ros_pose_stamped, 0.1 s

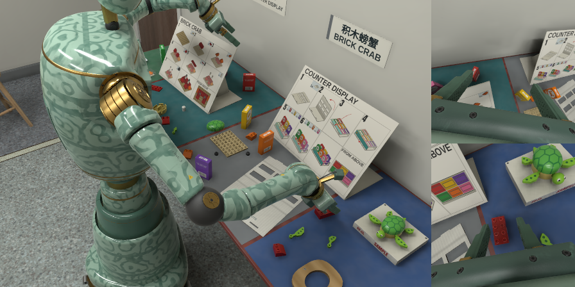R 609 -415 69, 64 5 -77, 8 -100 0, 50. L 511 251 332, 70 -11 -71, -16 -99 0, 108. Base. Camera 68 -1024 956, 21 72 -66, 96 -28 0
right_pose: {position: {x: 0.6093, y: -0.4151, z: 0.0692}, orientation: {x: -0.940, y: -0.037, z: -0.339, w: 0.015}}
right_gripper: {position: 0.0498}
left_pose: {position: {x: 0.5113, y: 0.2508, z: 0.3317}, orientation: {x: 0.921, y: -0.075, z: 0.381, w: 0.030}}
left_gripper: {position: 0.1084}
base: {forward: 0.0000, left: 0.0000, turn_left: 0.000}

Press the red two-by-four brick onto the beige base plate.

right_pose: {position: {x: 0.6091, y: -0.4144, z: 0.0699}, orientation: {x: -0.940, y: -0.037, z: -0.339, w: 0.014}}
left_pose: {position: {x: 0.5112, y: 0.2517, z: 0.3318}, orientation: {x: 0.921, y: -0.075, z: 0.381, w: 0.030}}
base: {forward: -0.0001, left: 0.0002, turn_left: 0.000}
